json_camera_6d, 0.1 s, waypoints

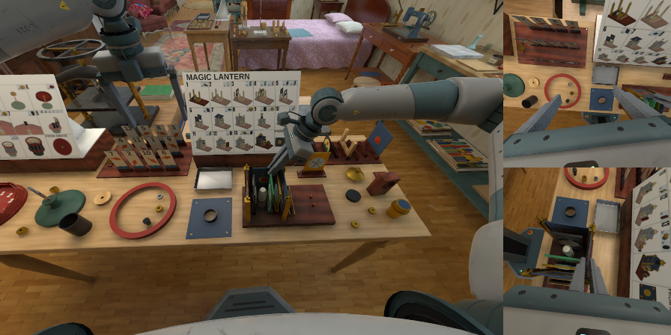R 70 8 611, -42 60 68, -3 -76 65, 10. L -258 -136 506, 0 65 76, 97 -20 16, 128. Base. Camera 607, 0 -65 -76
{"right": {"position": [0.070, 0.008, 0.611], "rotation": [-0.905, -0.252, -0.342, -0.032, -0.762, 0.647], "gripper": 0.010}, "left": {"position": [-0.258, -0.136, 0.506], "rotation": [-0.254, -0.738, 0.625, 0.967, -0.196, 0.162], "gripper": 0.128}, "base": [0.000, 0.000, 0.000]}

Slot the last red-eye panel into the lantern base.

{"right": {"position": [0.080, -0.018, 0.580], "rotation": [-0.908, -0.249, -0.337, -0.032, -0.762, 0.647], "gripper": 0.010}, "left": {"position": [-0.259, -0.136, 0.507], "rotation": [-0.254, -0.738, 0.625, 0.967, -0.196, 0.162], "gripper": 0.128}, "base": [0.000, 0.000, -0.001]}
